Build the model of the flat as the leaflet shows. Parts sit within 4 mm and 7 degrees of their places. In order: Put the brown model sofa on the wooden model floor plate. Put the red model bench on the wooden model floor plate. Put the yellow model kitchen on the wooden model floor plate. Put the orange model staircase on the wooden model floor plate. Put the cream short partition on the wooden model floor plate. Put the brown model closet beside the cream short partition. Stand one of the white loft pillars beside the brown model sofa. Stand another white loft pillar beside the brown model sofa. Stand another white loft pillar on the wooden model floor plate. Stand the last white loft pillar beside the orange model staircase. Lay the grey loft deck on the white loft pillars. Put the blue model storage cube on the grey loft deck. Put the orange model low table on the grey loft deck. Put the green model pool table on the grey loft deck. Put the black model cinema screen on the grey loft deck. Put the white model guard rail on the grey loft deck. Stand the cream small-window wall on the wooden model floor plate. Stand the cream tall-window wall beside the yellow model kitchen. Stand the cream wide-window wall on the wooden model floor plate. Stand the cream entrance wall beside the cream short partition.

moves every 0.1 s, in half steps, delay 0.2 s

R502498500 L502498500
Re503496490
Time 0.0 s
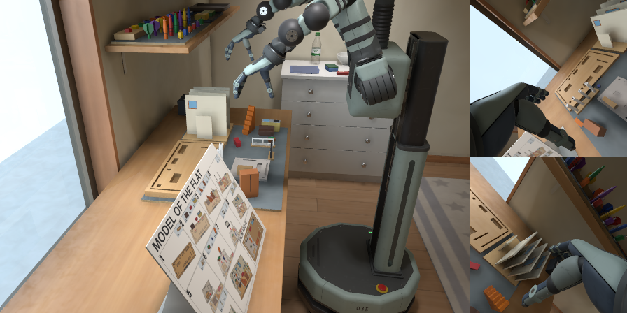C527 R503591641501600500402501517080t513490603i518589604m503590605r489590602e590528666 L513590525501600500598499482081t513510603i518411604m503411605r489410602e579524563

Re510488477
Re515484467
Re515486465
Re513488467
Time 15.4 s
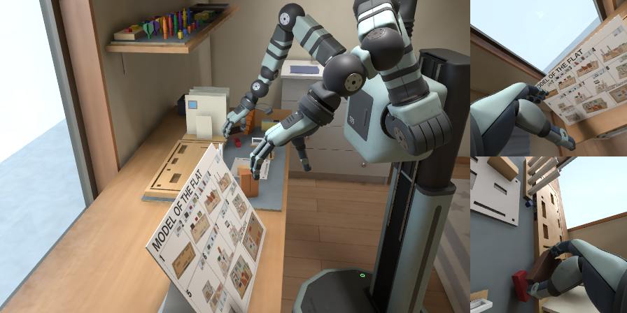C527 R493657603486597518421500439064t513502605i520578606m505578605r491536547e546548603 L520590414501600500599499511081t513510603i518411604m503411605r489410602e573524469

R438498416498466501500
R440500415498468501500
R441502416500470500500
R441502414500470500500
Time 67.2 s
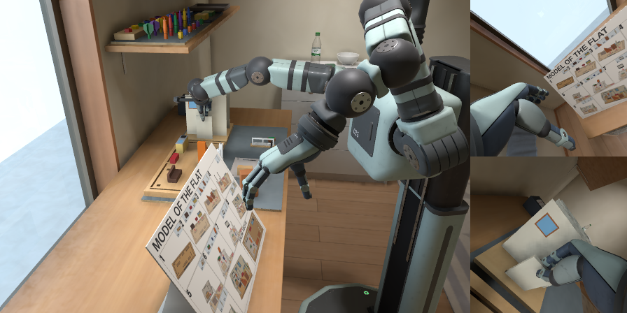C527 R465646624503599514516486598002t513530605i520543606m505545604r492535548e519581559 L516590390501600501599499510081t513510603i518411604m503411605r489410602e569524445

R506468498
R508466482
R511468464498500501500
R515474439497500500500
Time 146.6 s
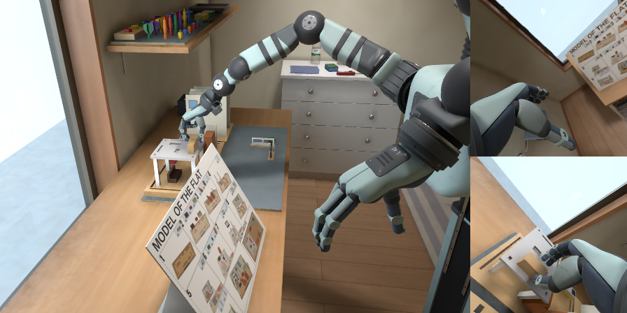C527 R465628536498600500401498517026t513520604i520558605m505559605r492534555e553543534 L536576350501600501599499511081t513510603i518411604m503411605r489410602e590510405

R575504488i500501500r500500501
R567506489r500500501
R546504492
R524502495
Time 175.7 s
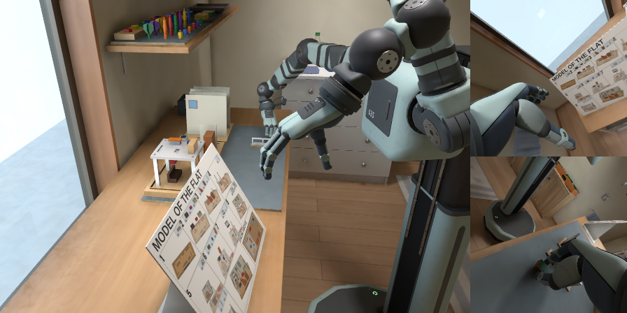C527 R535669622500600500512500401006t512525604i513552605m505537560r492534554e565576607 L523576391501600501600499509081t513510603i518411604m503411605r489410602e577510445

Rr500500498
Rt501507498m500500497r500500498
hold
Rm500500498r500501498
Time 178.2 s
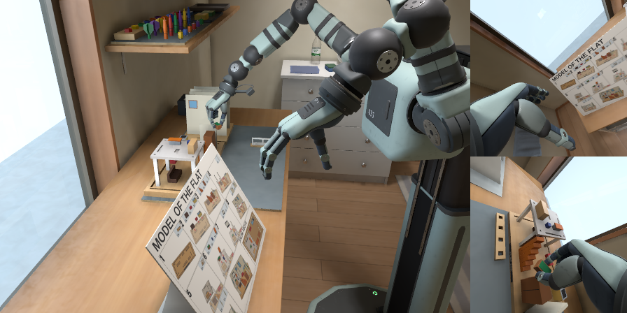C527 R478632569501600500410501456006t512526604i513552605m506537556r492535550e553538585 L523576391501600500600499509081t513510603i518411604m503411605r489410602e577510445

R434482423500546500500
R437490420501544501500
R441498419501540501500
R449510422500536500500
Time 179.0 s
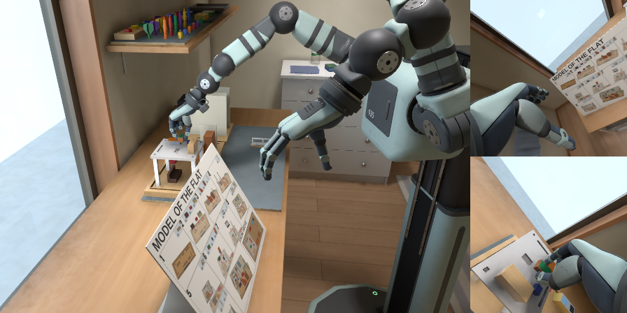C527 R452632536501600500401501513006t512526604i513552605m506537556r492535550e533544550 L523576390501600501600499509081t513510603i518411604m503411605r489410602e577510445

R502504496
hold
hold
R501498501
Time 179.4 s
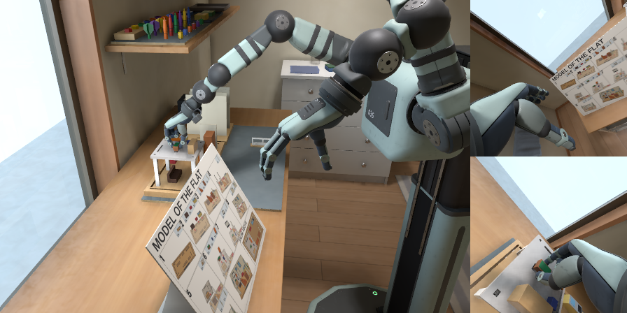C527 R451635533501600500401500517006t512526604i513552605m506537556r492535550e532545547 L523576390501600501600499509081t513510603i518411604m503411605r489410602e577510445

hold
R501500501
R501504501
R501506501
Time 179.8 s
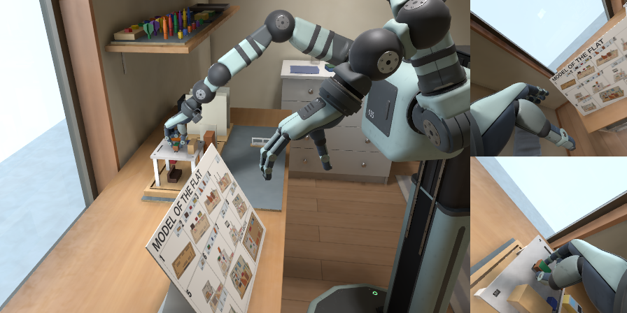C527 R451635533500600500401500517006t512526604i513552605m506537556r492535550e532546547 L523576390501600501600499509081t513510603i518411604m503411605r489410602e577510445

R501508499
R501508499
R503508500
R503506500
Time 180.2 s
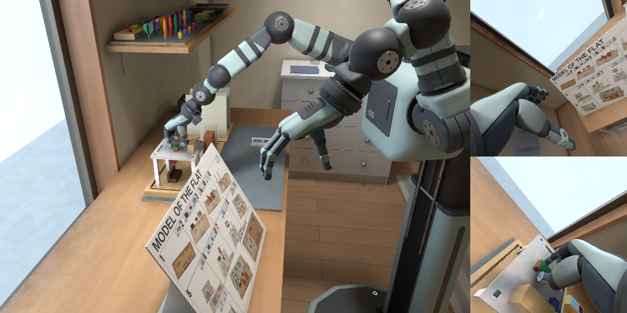C527 R451636533500600500401500517006t512526604i513552605m506537556r492535550e531547547 L523576390501600501600499509081t513510603i518411604m503411605r489410602e577510445

R503504500
Rt502507499m500500499r500500499
hold
hold
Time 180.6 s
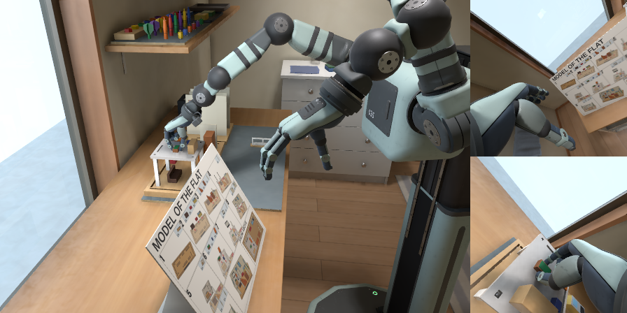C527 R451637533500600500401500517006t512526604i513552605m506537555r492535549e531547547 L523576390501600501600499509081t513510603i518411604m503411605r489410602e577510445

Rt501504499i501497499
Rt500500499i500499500m500500501r500500501
Rt500499500i500501500
Rt500499500
Rt500499500i500502500
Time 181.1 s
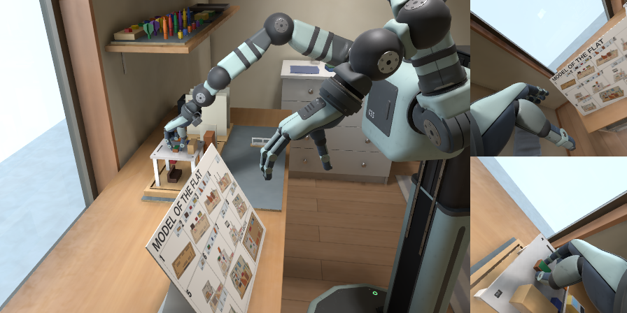C527 R451637533500600500401500517008t513524604i513552605m506537555r492535549e531548547 L523576390501600501600499509081t513510603i518411604m503411605r489410602e577510445

hold
Rt500495500i499506500
Ri499506500
Rt500494500i499506500
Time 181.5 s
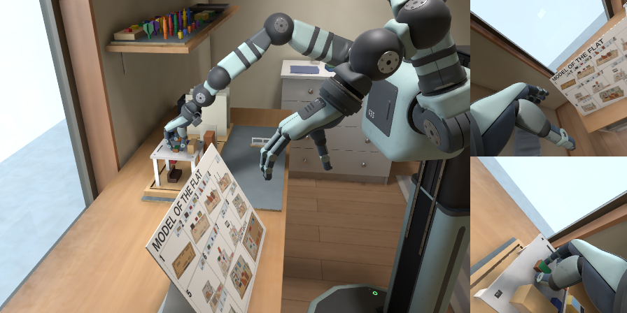C527 R451637533500600500401500517009t512524604i513553605m506537556r492535550e531548547 L523576390501600501600499509081t513510603i518411604m503411605r489410602e577510445

Ri500505500
R504494502
R503480500i500503501
R511462506t500503501i500498501m500499507r500499506
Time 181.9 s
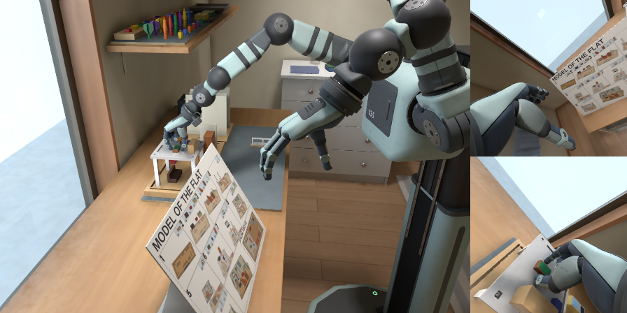C527 R451637533500600500401500517016t512519604i513559605m506537556r492535550e531547547 L523576390501600501600499509081t513510603i518411604m503411605r489410602e577510445

R529452517500498500500t500505500i500496500
R552454534t500503500i500497500
R574466550500498500500t501505499i501494499m500501501r500500501e542450562
R587484559t500501500i500498500
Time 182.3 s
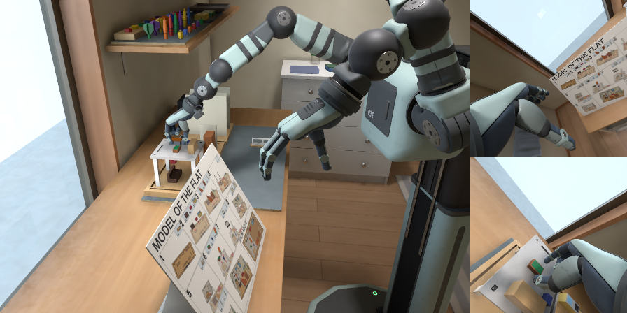C527 R455629536500600500401500516013t512521605i513558605m506536562r492534555e537538552 L523576390501600501600499509081t513510603i518411604m503411605r489410602e577510445

R591502560500498500500t500501500i500498500
R593514559t500505499i500495499m500500498r500500498
R590520559t500499500i500499500m499500501r500500501
R589524557t500499500i500501500r500500501
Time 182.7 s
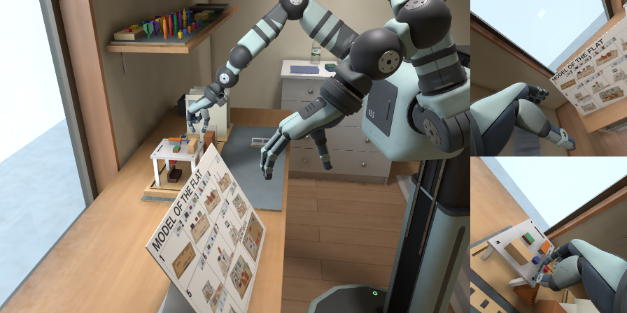C527 R473627549500600500401500515010t513523604i513555605m506537562r492534555e547530568 L523576391501600501600499509081t513510603i518411604m503411605r489410602e577510445

R589530557
R589534557
R585534556
R587536556e557526573
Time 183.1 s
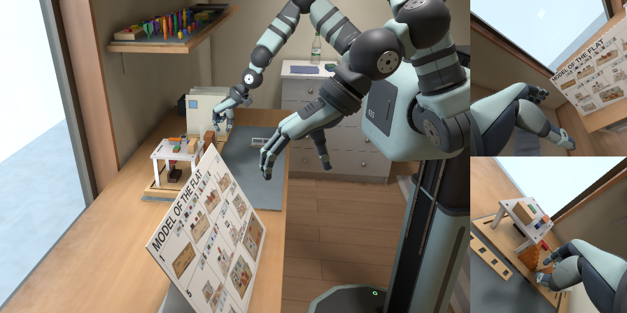C527 R492633562500600500401500515010t513523604i513555605m505537563r492534556e558530582 L523576391501600501600499509081t513510603i518411604m503411605r489410602e577510445

R587538556
R586540554e556524554
R585542553499500499500e537508526
R582542550e518500508
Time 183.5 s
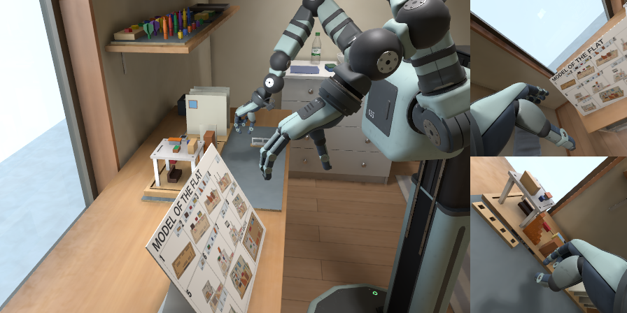C527 R510641574500600500401500515010t513523604i513555605m505537563r492534556e571536596 L523576391501600501600499509081t513510603i518411604m503411605r489410602e577510445

R576540550501500499500e500504503
R564536542e490512504
R548532532e487520506
R530522519e488518505
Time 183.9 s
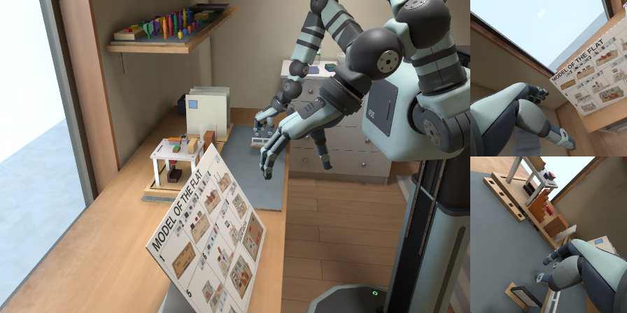C527 R527650585501600500401501515010t513523604i513555605m505537563r492534556e572537598 L523576391501600501600499509081t513510603i518411604m503411605r489410602e577510445

R514508506e494510503
Re497504500
hold
hold
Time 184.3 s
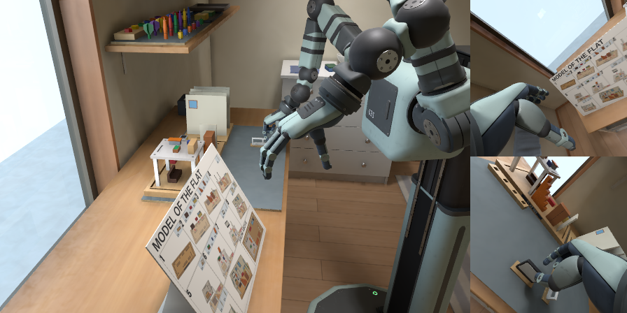C527 R532654589501600500401501515010t513523604i513555605m505537563r492534556e571539599 L523576391501600500600499509081t513510603i518411604m503411605r489410602e577510445

R501510499e491512502
R501520499e484522506
R501522499501500501500e484524506
R503520497t500501500i500499500e486524505
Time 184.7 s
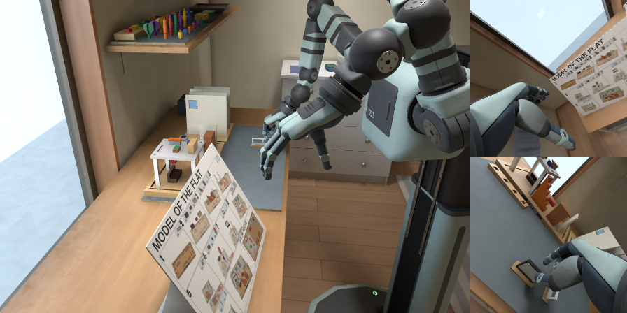C527 R533656589501600500401501515010t513523604i513555605m505537563r492534556e569541599 L523576391501600501600499509081t513510603i518411604m503411605r489410602e577510445

R503514497t500500501i499500500
R501508499t500504499i500496499m500500498r500500499
Rt500501500i500499500m501500500r500499500
Ri500501500r500499500
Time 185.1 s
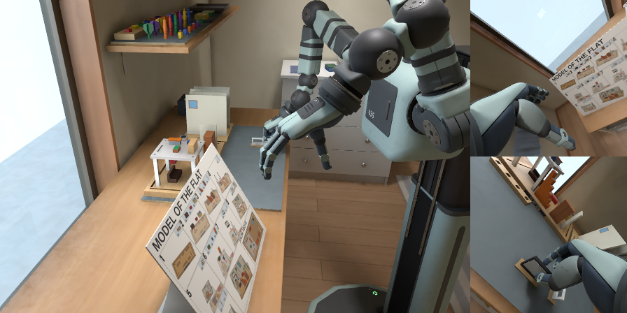C527 R532660589500600501401500515010t513523604i513554605m505537563r492534556e568545600 L523576391501600500600499509081t513510603i518411604m503411605r489410602e577510445

Rt500504499i500498499m500500499r500500499
Rt500500501i500500501m499500500r500501500
Rt500503501i500497501
Rt500503501m500500501
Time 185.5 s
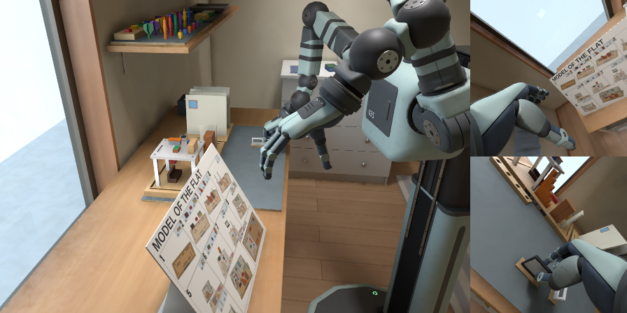C527 R532660589500600501401500515006t513526604i513552604m505537562r492533555e568545601 L523576391501600500600499509081t513510603i518411604m503411605r489410602e577510445

Rt500505500i500494500
Rt500506500i501494500
Rt500506500i501493500
Rt500506500i501494499
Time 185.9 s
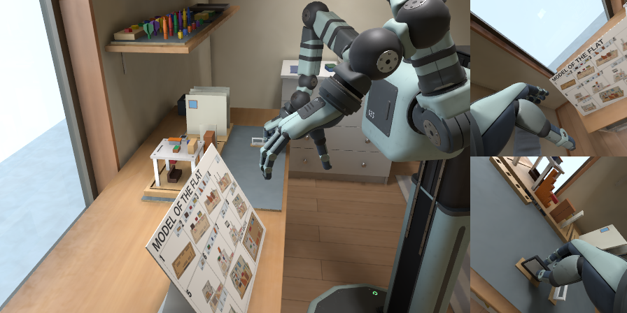C527 R532660589500600501401500515000t513530605i513549606m505537562r492534555e568545601 L523576391501600500600499509081t513510603i518411604m503411605r489410602e577510445

Rt501504498i501494498m500500499
Rt501507497i501492497m500500497r500500497
hold
Rm500500497
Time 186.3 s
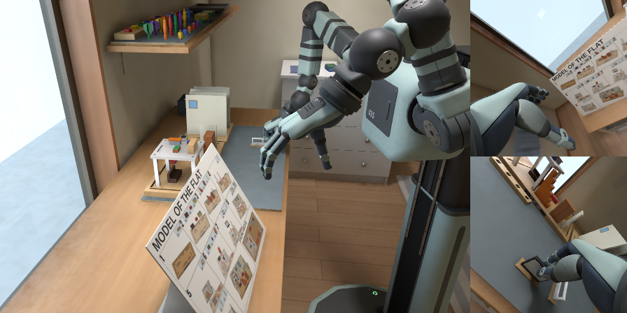C527 R532660589500600501401500515000t513531605i514546606m505537562r492534555e568545601 L523576391501600501600499509081t513510603i518411604m503411605r489410602e577510445

Rm500500497r500500498
hold
Rm500500497r500500498
hold
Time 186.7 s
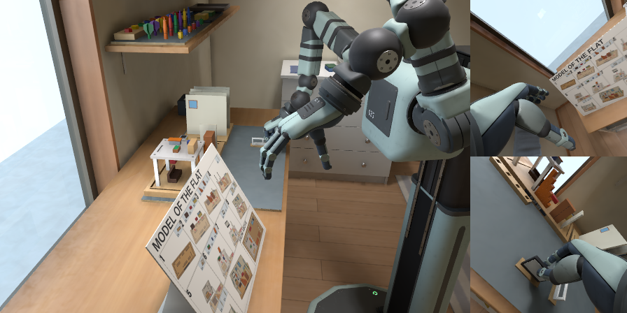C527 R532660589500600501401500515000t513531605i514546606m505537558r492534552e568545601 L523576391501600500600499509081t513510603i518411604m503411605r489410602e577510445

R501494499
R501484499m500500499r500501498
R496474496
R484468488
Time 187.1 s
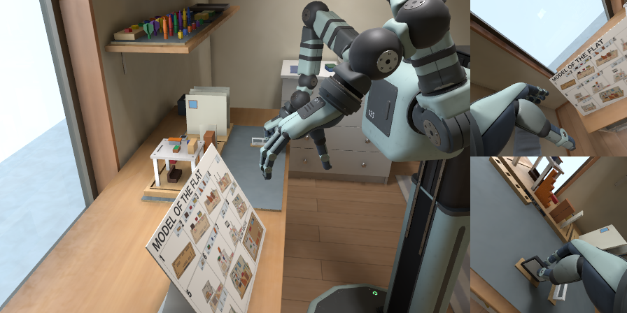C527 R532659589500600501401500515000t513532605i514546606m505537555r492534550e568544600 L523576391501600500600499509081t513510603i518411604m503411605r489410602e577510445

R462460475500498500500
R442454466
R430448461500498500500
R425446457500498500500
